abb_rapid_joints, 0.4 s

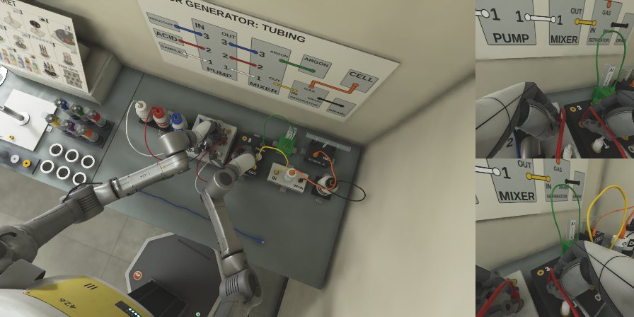R joints 25 9 -53 70 -27 -57 125, 677 -17 75, 42 39 -82, 74 -67 6, 0, tips 17 40 134, 19 62 135, 7 49 67, -12 47 60. L joints 19 14 -34 83 12 -40 62, 669 62 88, 11 -57 -81, -99 -17 -1, 0, tips 17 -42 134, 20 -63 137, 7 -48 68, -11 -46 60. Torso joints 922. Base. Camera 399 -164 1231, 20 12 -97, 50 -87 0
T_ROB_R: MoveAbsJ [24.8,8.6,-52.7,70.0,-26.9,-57.5,125.4], vmax, fine, tool0;
T_ROB_R: g_MoveTo 0.0;
T_ROB_R: Set_thumb [16.9,40.2,133.7];
T_ROB_R: Set_index [19.0,62.2,135.3];
T_ROB_R: Set_middle [7.3,48.8,67.4];
T_ROB_R: Set_ring [-11.6,46.5,59.8];
T_ROB_L: MoveAbsJ [18.6,13.7,-33.6,82.5,12.0,-40.4,61.9], vmax, fine, tool0;
T_ROB_L: g_MoveTo 0.0;
T_ROB_L: Set_thumb [17.0,-41.6,134.4];
T_ROB_L: Set_index [20.5,-63.2,136.8];
T_ROB_L: Set_middle [7.1,-48.3,67.8];
T_ROB_L: Set_ring [-10.6,-46.5,59.6];
Set_torso [922.3];
Set_base [0.0,0.0,0.0];

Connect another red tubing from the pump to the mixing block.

T_ROB_R: MoveAbsJ [25.1,8.2,-52.7,68.4,-27.1,-56.6,126.0], vmax, fine, tool0;
T_ROB_R: Set_thumb [20.9,72.1,118.7];
T_ROB_R: Set_index [24.1,30.6,118.7];
T_ROB_R: Set_middle [7.3,48.1,67.6];
T_ROB_R: Set_ring [-11.6,46.5,59.7];
T_ROB_L: MoveAbsJ [18.8,13.3,-33.7,81.2,12.0,-39.5,61.7], vmax, fine, tool0;
T_ROB_L: g_MoveTo 0.1;
T_ROB_L: Set_thumb [23.0,-76.0,117.4];
T_ROB_L: Set_index [24.5,-26.7,117.3];
T_ROB_L: Set_middle [7.1,-48.4,67.8];
T_ROB_L: Set_ring [-10.6,-46.5,60.6];
